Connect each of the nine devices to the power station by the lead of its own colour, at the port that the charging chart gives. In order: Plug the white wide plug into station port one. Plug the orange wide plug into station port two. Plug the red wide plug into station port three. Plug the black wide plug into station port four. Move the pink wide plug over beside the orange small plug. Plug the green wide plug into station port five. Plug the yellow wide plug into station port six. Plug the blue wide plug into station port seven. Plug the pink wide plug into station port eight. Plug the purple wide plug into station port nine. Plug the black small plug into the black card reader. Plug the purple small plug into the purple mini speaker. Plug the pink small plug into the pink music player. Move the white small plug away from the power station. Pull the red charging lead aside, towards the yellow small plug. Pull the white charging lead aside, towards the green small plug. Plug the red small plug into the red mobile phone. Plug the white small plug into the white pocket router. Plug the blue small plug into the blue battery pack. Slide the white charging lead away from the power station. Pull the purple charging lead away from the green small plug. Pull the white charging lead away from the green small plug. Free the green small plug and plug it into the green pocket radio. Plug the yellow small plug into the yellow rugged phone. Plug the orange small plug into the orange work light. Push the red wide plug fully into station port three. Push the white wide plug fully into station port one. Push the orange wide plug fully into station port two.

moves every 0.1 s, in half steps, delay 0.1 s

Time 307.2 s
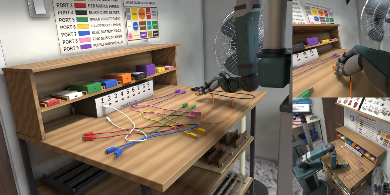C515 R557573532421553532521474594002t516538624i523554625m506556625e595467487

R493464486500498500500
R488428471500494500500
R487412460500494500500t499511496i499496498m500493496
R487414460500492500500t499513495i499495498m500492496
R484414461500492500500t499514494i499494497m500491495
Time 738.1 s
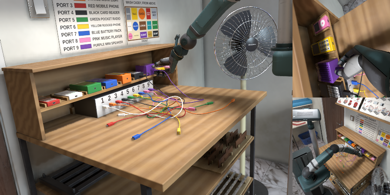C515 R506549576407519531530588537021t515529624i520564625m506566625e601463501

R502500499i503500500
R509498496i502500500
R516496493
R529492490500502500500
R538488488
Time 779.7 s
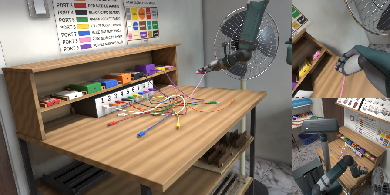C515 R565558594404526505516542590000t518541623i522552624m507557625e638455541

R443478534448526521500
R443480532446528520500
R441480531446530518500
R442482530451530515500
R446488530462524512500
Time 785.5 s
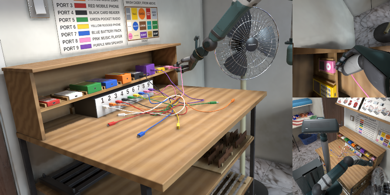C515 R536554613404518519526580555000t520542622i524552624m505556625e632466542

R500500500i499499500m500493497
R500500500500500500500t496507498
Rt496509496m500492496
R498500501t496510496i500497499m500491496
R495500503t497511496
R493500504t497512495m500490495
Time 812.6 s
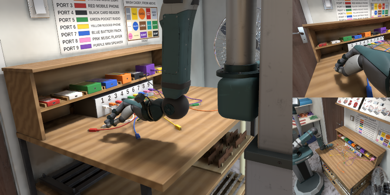C515 R463571437415553494477474594001t516538624i524547624m507560626e528466407

R481530442498488500500
R490530491500498502500
R494530534500504502500
R487524548500506500500
R476518542t501507498
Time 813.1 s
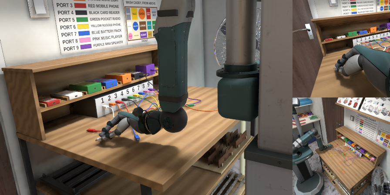C515 R459578436415552492475474593001t515538624i524547624m507560626e525474407

R463512528t501508497m499493497
R459508519t501510497i499497499m499492497
R465506510500498500500t501511496m499491496
R476504507i498496498
Rt500506498i499499499m500493497
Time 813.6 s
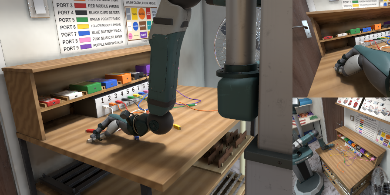C515 R450580440415553492474474593000t516538624i523547625m506559626e523478407

R496500501t500505499m500494498
R500500500i500499500
hold
hold
hold
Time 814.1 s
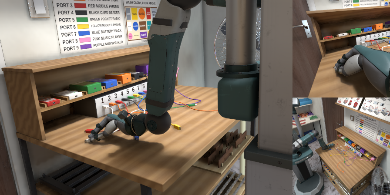C515 R449580440415553491474474593001t516538624i523548625m506559626e523478407

hold
Rt500503499i500499500m500497499
Rt500499500i500501500m500501500
Rt500497500i500503500m500503500
Rt500495500i500503500m500505500
R500500500t500491500i502520502m500510499
Rt500493500i501515501m500507499
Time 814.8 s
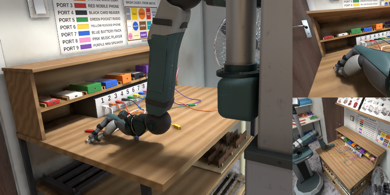C515 R449580440415553491474474593006t515534624i523547625m506563626e523478407

Rt500494500i501515500m500502499
Rt499496500i500507499
Rt499496500i500505500
Rt498497500m500499500
R500490500t498497501
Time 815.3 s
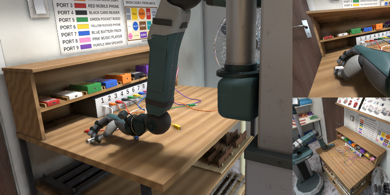C515 R449580440415553491474474593023t516528624i524566626m506567625e523478407

R500476500t498497501
R500464500t499499501
R500464500t500501500
R500474500t501502500
hold
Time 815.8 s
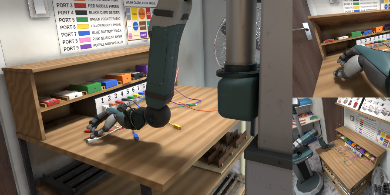C515 R449574440415553492474474593026t515526625i524566626m506567625e525472406

R500498498
hold
Rt500503500i500497500m500498500
R508494510503500495500t500504499i500498499
R519484523507502487500t500502500i500498500
R535474543514502477500t500504499i500498499m500498499
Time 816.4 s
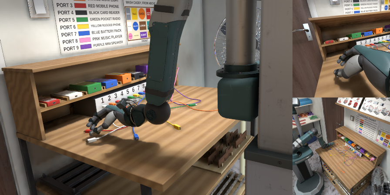C515 R450572442417555493474473593020t515530624i524564625m506565625e527469407

R548468560518502467500t499500500i500500501m500499500
R558466569521502462500t500503499i500499499m500498499
R561468572519500461500t500499500i500500501m501500500
R563470572518498459500m500499500
R563472572518496459500
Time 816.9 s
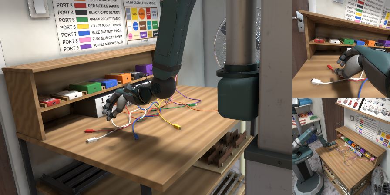C515 R463566456434575503467468589016t515532624i524563625m506564625e536456410

R565474573516496459500
R567478573514494458500i500500499
R570480572512492458500
R570480570510492459500
R570482568507490461500
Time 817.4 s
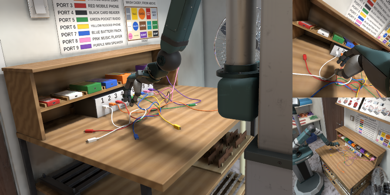C515 R483560477469594513449472582018t515530624i524563625m506563625e550445414

R572486568505488460500
R574488569505486460500
R575492567503484462500
R565496556501486467500
R550500540500490475500
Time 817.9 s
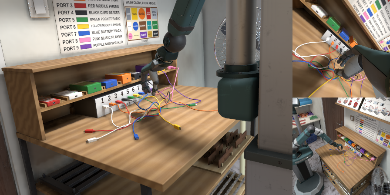C515 R500558492498599515434488574018t515530624i524563625m506563625e557443418

R531500524499494485500
R514500511
R505500503
hold
hold
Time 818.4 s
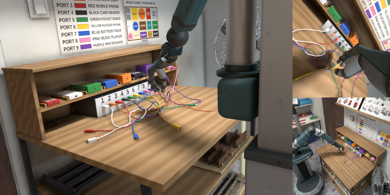C515 R508558498509598515429496571018t515530624i524563625m506563625e559444420

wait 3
R496512501498504501500
R487526501493508504500t500504499i500498499m500498499
R479542501490514508500t500501500i500498500m500499500
R475552500488516509500t500504499m500498500
R479552501488516509500t501509498i499497500m500496499
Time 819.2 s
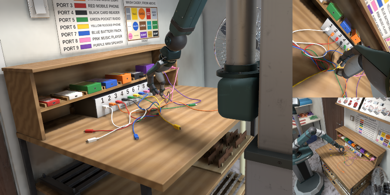C515 R505563498507599510434497575015t515532624i524562625m506562624e557447423

R484548500490512506500t500498500i500501500m500501500
R490540500495506505500t500502500i500499500m500499500
R496534499500502502500t499495502i501501501m500502501
R500524500
R500518500
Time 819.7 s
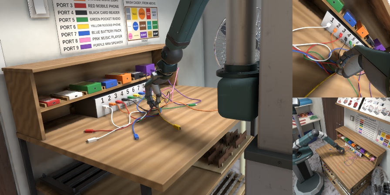C515 R501575498503600503441499580012t515534624i524561625m506561625e553457427

hold
R500502498
hold
hold
hold
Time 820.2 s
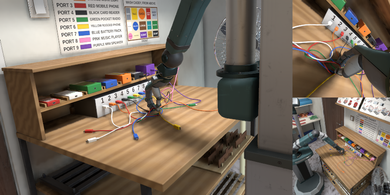C515 R501577498502600503440499580015t515532625i524562626m506562625e553458427

hold
hold
hold
hold
hold
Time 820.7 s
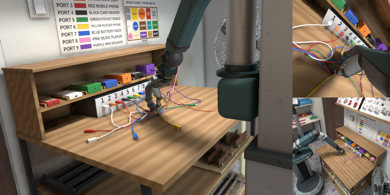C515 R501577498502600503440499580015t515532625i524562626m506562625e553458427

hold
hold
hold
hold
hold
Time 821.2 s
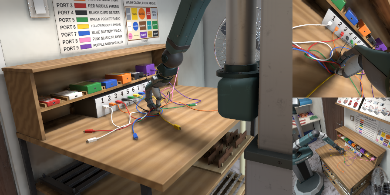C515 R501577498502600503440499580015t515532625i524562626m506562625e553458427

hold
hold
hold
hold
hold
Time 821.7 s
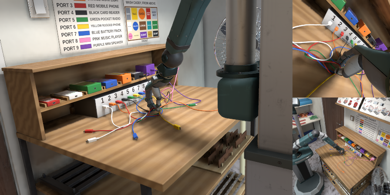C515 R501577498502600503440499580015t515532625i524562626m506562625e553458427

hold
hold
hold
Rt500506500i500494500m500496501
hold
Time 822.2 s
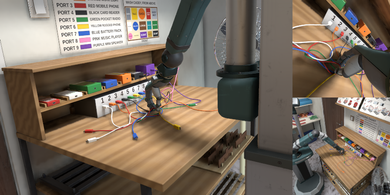C515 R501577498502600503440499580014t515532625i524561626m506562625e553458427

Rt500506500i499493500m500495500
Rt500506499i499493499m500494499
Rt500505499i500493499m500494499
Rt500505500i500494499m500495500
Ri500495499m500495500
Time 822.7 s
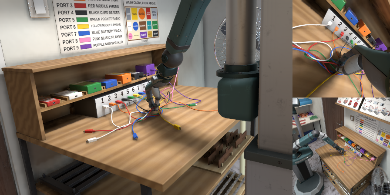C515 R501577498502600503440499580000t515540624i524551626m506554625e553458427

Rt500506500m500495500
Rt500504499m500493499
Rt501507498m500496498
Rt501511496i498495498m500494496
Rt501513496
R503498495m499494497
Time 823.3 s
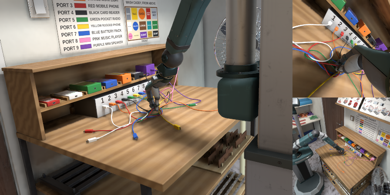C515 R501577498502600503440499580000t515541625i524549625m507552626e553458427

R508494485
R508490473500500502500
R510490457499502504500
R509492445497506505500
R506494438494508509500
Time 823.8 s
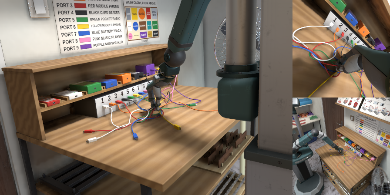C515 R503575491501600502441498581000t515541625i524549625m506552626e554452424

R501496434493510511500
R497496434493510513500
R491498432495510513500
R487498433496508516500
R485500433496506516500
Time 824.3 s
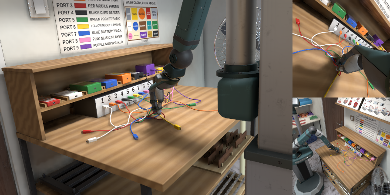C515 R503574474490599498449496586000t514541625i524549625m506552626e552446418

R483500432496506516500
R480500436495504513500
R477500439495502513500
R472498444497502514500
R471498448497502514500
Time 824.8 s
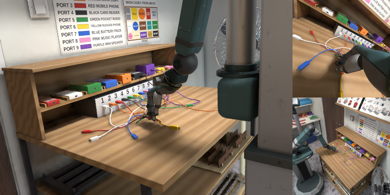C515 R497574458477597496453493588000t514541625i524549625m506552626e549444412

R475498457497500512500
R479500466498500510500
R487500476
hold
hold
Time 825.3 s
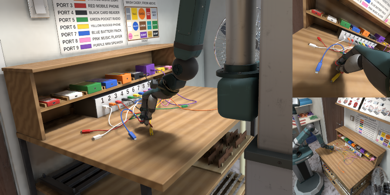C515 R492573451468595494455490589000t514542625i525552626m506552626e546444410

hold
hold
hold
hold
hold
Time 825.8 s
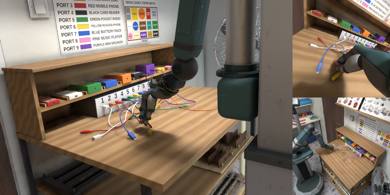C515 R492573450468595494455490589000t514542625i525552626m506552626e546444410

hold
hold
hold
hold
R500510498
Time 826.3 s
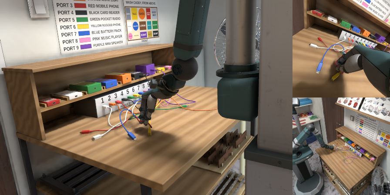C515 R492573450468595494455490589000t514542625i525552626m506552626e546444410

R500516500500500500500t501510497
R500514500t501504498i499497499m500499498
Rt501494499i499506500m500507499
Rt501487499i500513500m500512499
Rt500486500i499511499m500513500
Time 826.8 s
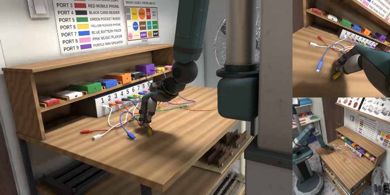C515 R492576450468595494455490589005t515538624i524558626m506558625e545446411

Rt500489500i499511498m500508500
Rt500495500i499507498
Rt500499500i499505499
R500498500i500500501
R500490500i500497501
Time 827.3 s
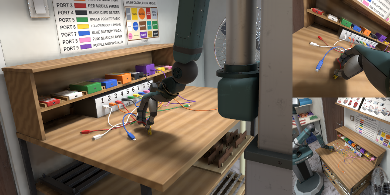C515 R492576450468595494455490589024t515528624i523569624m507565625e545446411

R500480500t500502500i501498501m500498500
R501470504505494495500i500495500
R504466511509486486500t500503500i500499500
R503466521518474475500t500501500i500497500
R503468530524462467500t500503499i500498499m500498499
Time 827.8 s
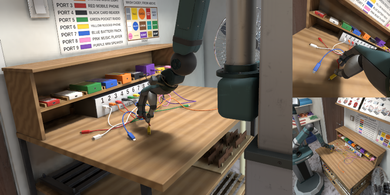C515 R493569453477597498445489583019t515530624i523565626m506564625e549440408

R506470534528456461500t500499500i500499500m499500500
R506470536527454463500t500499500i500499500m500500501
R505476530522462468500m500501501
R505484522516470477500
R504492511507484487500
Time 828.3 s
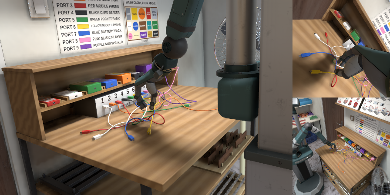C515 R495562462504599516417495556018t515530624i524564625m506564626e552437407

hold
R500498500500500500500
hold
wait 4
R503504523506498499500
R504510546511494496500
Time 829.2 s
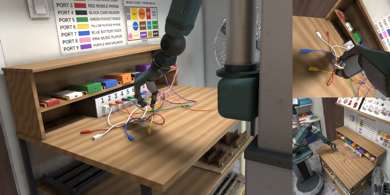C515 R495562462506598517416496554019t515530624i524563625m506564626e552437408

R503512558514494495500
R503510558515494497500
R505510557515494497500
R505512557515494495500
R505512559515494495500
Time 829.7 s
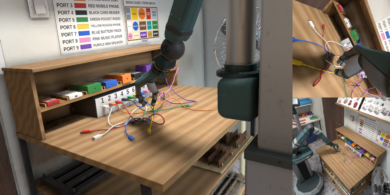C515 R496565477508595529413492548019t515530624i524563625m506564626e552444415

R504510554514494495500
R504504534509496498500
R503502513
R502500500502500500500
hold
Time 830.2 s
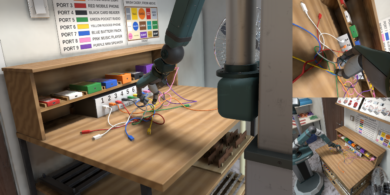C515 R497566487509592537411491545019t515530624i524563625m506564626e551447418

hold
hold
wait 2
R508502492504498499500t500502500i500499500m500498499
R516506483507494497500t500506499i500497499m500496498
R519518482509492498500t500502500i500499500m500498500
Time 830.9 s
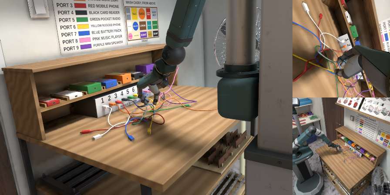C515 R498567485509591540410490543015t515532624i524562625m506562625e552446418

R514530483509494498500t500505499i500497499m500497499
R502542490506494499500t500499500i500501500m500501500
R491544496t500505499i500497499m500498499
R488540499t500499500i500501500m500500501
R490532500500498500500t500504499i500498500m500497500
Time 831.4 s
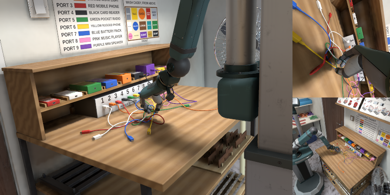C515 R498577483508589544408489539009t515536623i524560624m506560624e548453421

R494524501t501508498i499497500m500496499
R496516499i499496499m500496498
R500508500t500495502i500502501m500503501
hold
Ri502505502
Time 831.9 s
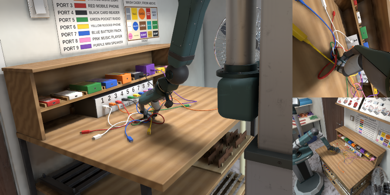C515 R498580483508589544408489538008t516536624i523559625m506559625e547456422

Rt499503501i501498501m500496501
Ri501496500m500495500
Rt500506500i500495500m500494500
R500504498t500506500i500494500m500494500
Rt500506500i500494500m500495500
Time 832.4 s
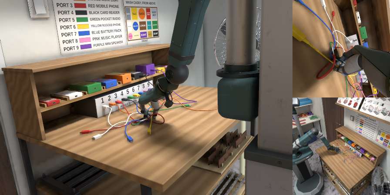C515 R497580483508589545408489538000t515540625i524556626m506554626e547456422

Rt500506500i500493500m500494500
Rt500506499i500492498m500494499
Rt500505498i499495498m500497498
Rt501512496i498492497m499493497
Rt501518494i497492497m499491496
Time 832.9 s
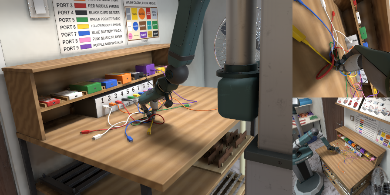C515 R497580483508589545408489538000t515541625i524549625m507550626e547456422

R508502500t501519494i498492497
R518496504498502500500
R525492506498504500500
R527490506500504500500t501517494
R521490505500504500500t500512496i498495498m499494497
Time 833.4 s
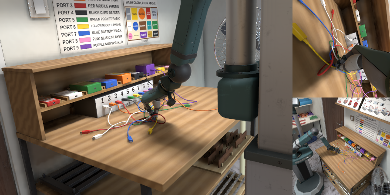C515 R501579484509589544409489540000t516543626i525548625m507549626e549454422

Rt500511497i498496499m499495498
R505498503
R501500502
hold
hold
hold
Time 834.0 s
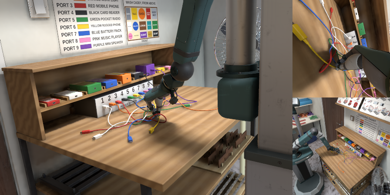C515 R503578485510589544409490541000t516543626i524549625m507549627e550453422

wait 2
R509498506500502500500
R520496513500504500500
R529496523500508500500
R538494529500510500500
R542494532500510500500
R542494532500512500500
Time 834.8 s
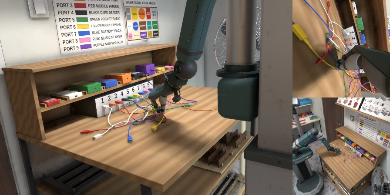C515 R510577490512590543412490546000t516543626i524549625m507549627e554453425

R541492534498512501500
R541492534498512501500
R542494532498512501500
R540494530496512501500
R538494529496512501500
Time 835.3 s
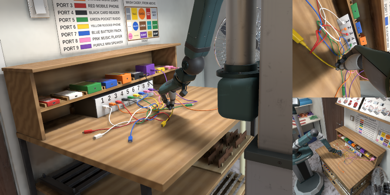C515 R520576498515591539418490556000t516543626i524549625m507549627e559452428

R539494526498512501500
R538494523498510501500
R536494521498510501500
R529494517498508501500
R522496513498506500500
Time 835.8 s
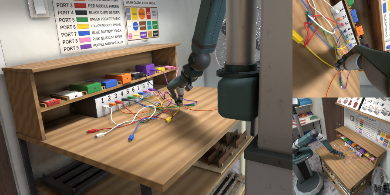C515 R529574504518592535424490564000t516543626i524549625m507549627e564451429

R513498507498504500500
hold
hold
hold
hold
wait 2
